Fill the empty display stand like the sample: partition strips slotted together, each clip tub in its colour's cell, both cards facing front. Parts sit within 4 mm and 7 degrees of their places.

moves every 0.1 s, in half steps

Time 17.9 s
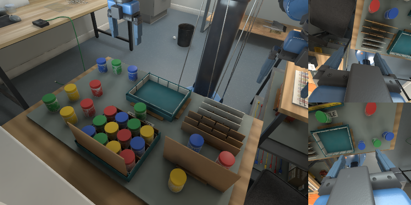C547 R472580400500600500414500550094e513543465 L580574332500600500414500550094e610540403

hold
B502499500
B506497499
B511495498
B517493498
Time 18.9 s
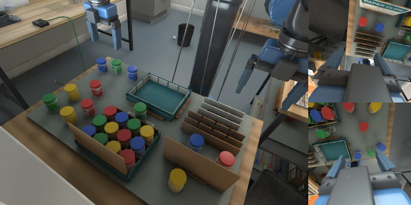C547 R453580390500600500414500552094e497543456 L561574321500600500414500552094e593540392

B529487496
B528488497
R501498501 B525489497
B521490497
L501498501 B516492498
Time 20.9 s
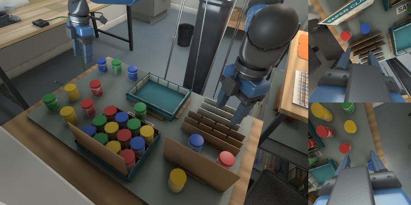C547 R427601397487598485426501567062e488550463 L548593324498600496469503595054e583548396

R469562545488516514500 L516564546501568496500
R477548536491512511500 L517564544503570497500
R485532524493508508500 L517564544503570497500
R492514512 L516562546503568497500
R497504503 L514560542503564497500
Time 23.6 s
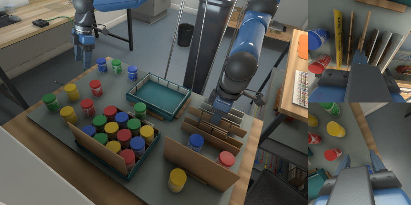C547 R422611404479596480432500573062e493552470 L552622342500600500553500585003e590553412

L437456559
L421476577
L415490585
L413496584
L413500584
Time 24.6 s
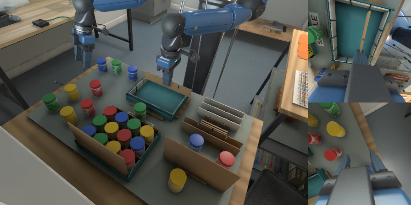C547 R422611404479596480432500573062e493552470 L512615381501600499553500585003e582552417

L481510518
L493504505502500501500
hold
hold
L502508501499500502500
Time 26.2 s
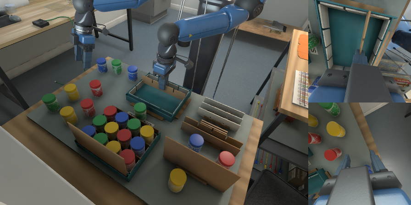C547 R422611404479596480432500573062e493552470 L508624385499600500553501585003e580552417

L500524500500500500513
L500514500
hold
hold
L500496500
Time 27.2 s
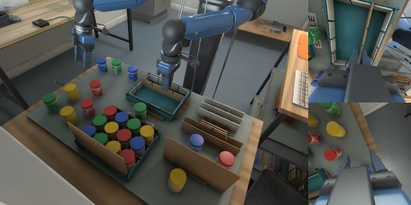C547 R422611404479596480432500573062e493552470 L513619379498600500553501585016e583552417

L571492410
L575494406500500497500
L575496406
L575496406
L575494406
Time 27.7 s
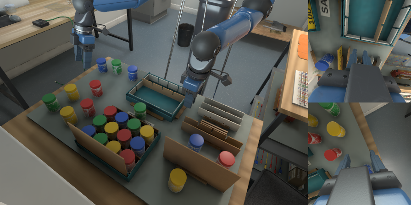C547 R422611404479596480432500573062e493552470 L531618356499600501553500585020e587552413

L572494409
L568498416
L552502434
L535506454
L518506476
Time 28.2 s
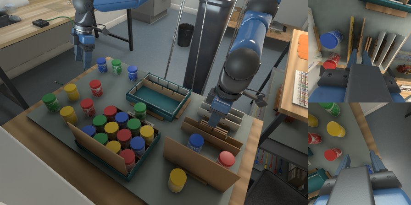C547 R422611404479596480432500573062e493552470 L549617334499600501553500585020e586551405

hold
hold
hold
L499522502
L497544500
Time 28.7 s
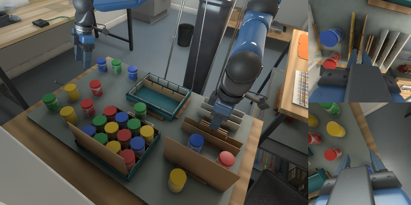C547 R422611404479596480432500573062e493552470 L550620334499600500553500585020e586551404

L498550499498500499500
L500544500498500499481
L502526501
hold
hold
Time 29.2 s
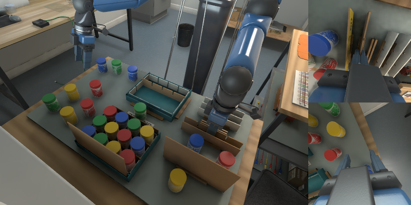C547 R422611404479596480432500573062e493552470 L550629333500600500553500585003e585550403

hold
hold
L500496500
L500482500
L497464503
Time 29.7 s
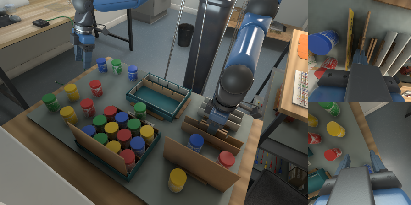C547 R422611404479596480432500573062e493552470 L550627333500600500553500585003e585551403

L480446517
L458438535
L436452555
L420472570
L409488577
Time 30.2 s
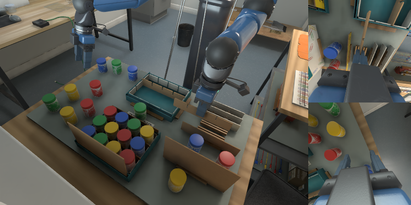C547 R422611404479596480432500573062e493552470 L536615345500600499553501585003e584552409

L404496578
L406500580
L407500578
L410502575
L417504571
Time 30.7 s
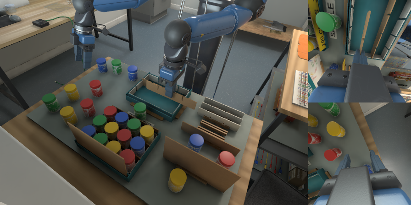C547 R422611404479596480432500573062e493552470 L511614366501600499553500585003e577551411

L437512554
L461520532
L482516514
hold
L500500500
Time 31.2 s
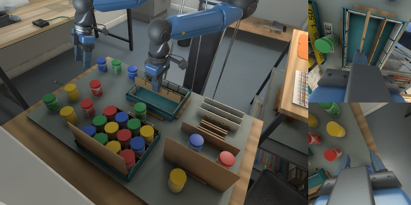C547 R422611404479596480432500573062e493552470 L501617374500600500553500585003e571549411

hold
hold
L500508500502500501500
L500518500500500503500
L502522501
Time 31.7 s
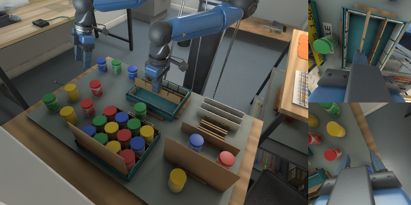C547 R422611404479596480432500573062e493552470 L501619374499600500553500585003e572549411

L502522501
L500512500
hold
hold
hold
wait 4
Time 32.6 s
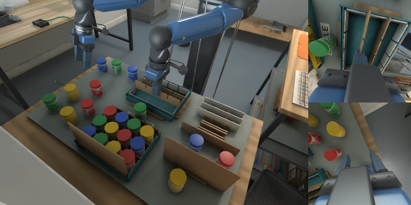C547 R422611404479596480432500573062e493552470 L501622374499600500553501585003e571549411

L502512501
L502526501
L500530500
L500524500500500500513
L500514500
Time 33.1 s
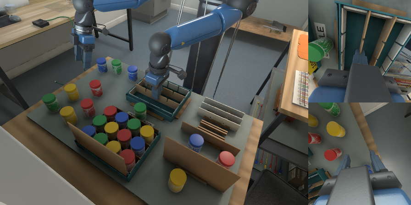C547 R422611404479596480432500573062e493552470 L501628374499600500553501585003e570549410

hold
hold
L500502500
hold
L502494501
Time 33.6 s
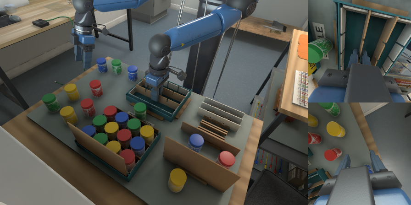C547 R422611404479596480432500573062e493552470 L501629374499600500553501585016e570549410

L502472501
L505452497
L530454487
L559466472500500500504
L585482460
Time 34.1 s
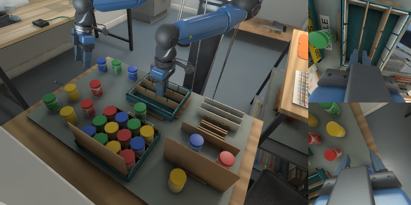C547 R422611404479596480432500573062e493552470 L508619371499600500553501585016e577551412

L599492454
L606496452501500498500
L606496452
L606496452
L603494452
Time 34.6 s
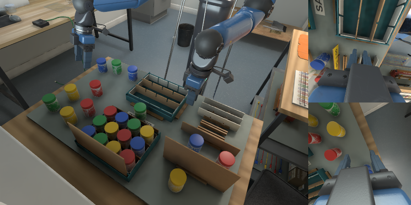C547 R422611404479596480432500573062e493552470 L536617358499600501553500585020e590553417

L599494454
L594498457
L573504468498500496500
L548508476
L525506487
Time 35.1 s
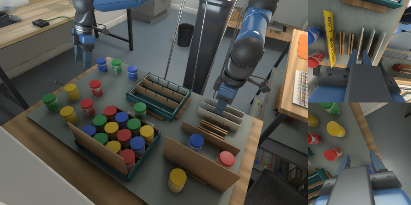C547 R422611404479596480432500573062e493552470 L558618349500600500553500585020e594554420

hold
hold
hold
L498522499
L498546499
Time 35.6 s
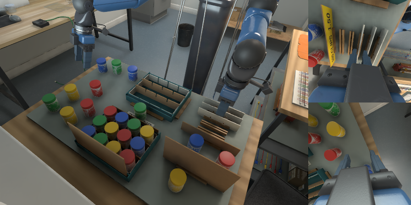C547 R422611404479596480432500573062e493552470 L559618348500600500553500585020e594554419

L498552499
L498544499500500500481
L500524500
L502506501
hold
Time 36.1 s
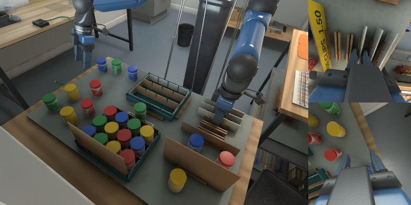C547 R422611404479596480432500573062e493552470 L559629348500600500553500585020e593553418

hold
hold
hold
L500500500
L500498500
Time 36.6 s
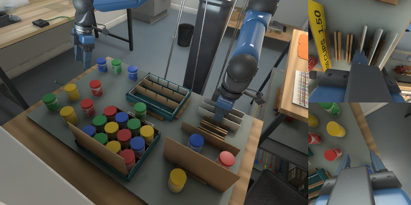C547 R422611404479596480432500573062e493552470 L559629348500600500553500585002e593553418

L500482500
L495466503499496502500
L471454517500478500500
L444450533500460500500
L421456548502446501500
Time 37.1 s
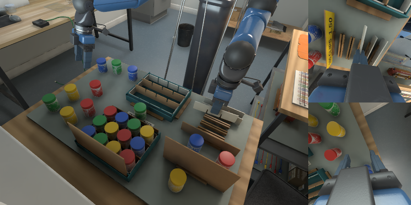C547 R422611404479596480432500573062e493552470 L552619352500600499538501592002e594554420

L409468556502438501500
L403482556502432501500
L402494557502432501500
L403498559502432501500
L402498557502432501500
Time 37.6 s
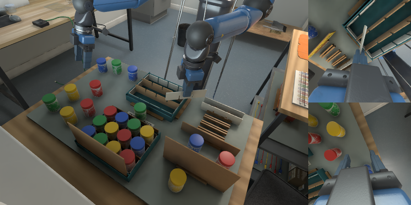C547 R422611404479596480432500573062e493552470 L526615367500600499477501597002e588553418

L402498557502432501500
L403500559502432501500
L405500557502434501500
L411500553502438501500
L430506540502450501500
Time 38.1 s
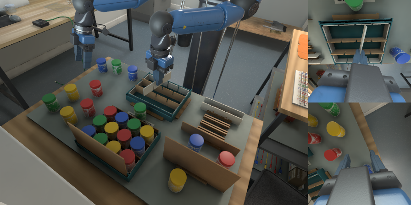C547 R422611404479596480432500573062e493552470 L500615382500600500425500566002e573550414

L452512527500466500500
L477508514499482502500
L493502505
hold
hold
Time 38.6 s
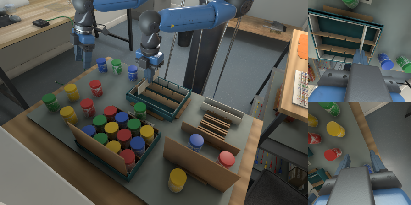C547 R422611404479596480432500573062e493552470 L494616386500600500415500552002e568549414

L501512498501500498500
L501524498
L500526500
L500522500
L502514501
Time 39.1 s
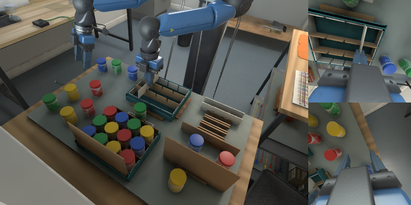C547 R422611404479596480432500573062e493552470 L494621386500600499415500552003e568548414

hold
R498500499
hold
hold
hold
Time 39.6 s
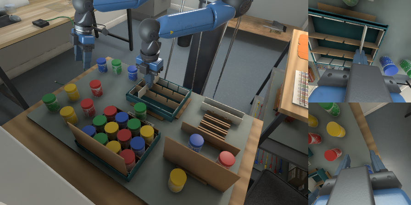C547 R422611404479596480432500573062e493552470 L494622386501600500415500552002e567548413

L500512500
L500526500
L500530500
L500526500500502500513
L500514500
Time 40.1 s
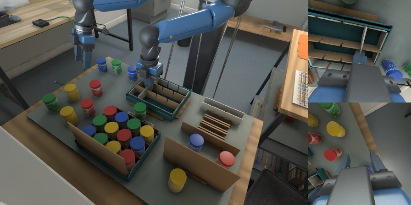C547 R422611404479596480432500573062e493552470 L494628386501600501415500553003e565547413

hold
hold
hold
hold
L500494500
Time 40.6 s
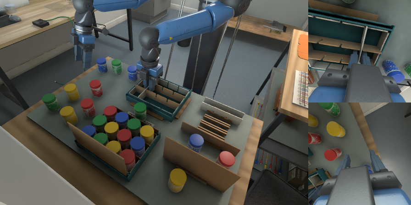C547 R422611404479596480432500573062e493552470 L494629386501600500415500553015e565548413

L500472500
L505452497500502500500
L532454485500520500500
L563468473500540500503
L588482460500556500500
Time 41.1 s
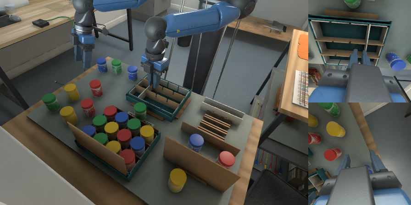C547 R422611404479596480432500573062e493552470 L501619383500600500424500565015e573550414

L601492455500564500505
L605496454500568500500
L605498454500568500500
L603498452498568499500
L603498452498568499500
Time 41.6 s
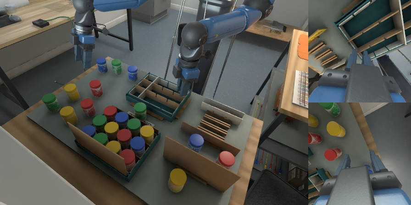C547 R422611404479596480432500573062e493552470 L526618372499600500471499596020e591553420

L605496454498568499500
L605496454498568499500
L602498454500566497500
L595498456500562497500
L574504467500548500500
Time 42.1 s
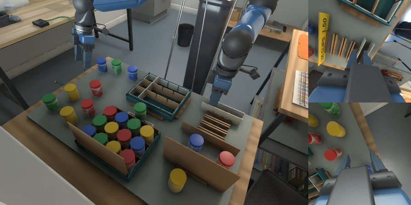C547 R422611404479596480432500573062e493552470 L556617358500600501539500592020e597554426

L552510477500534500500
L527508487498518499500
hold
hold
hold
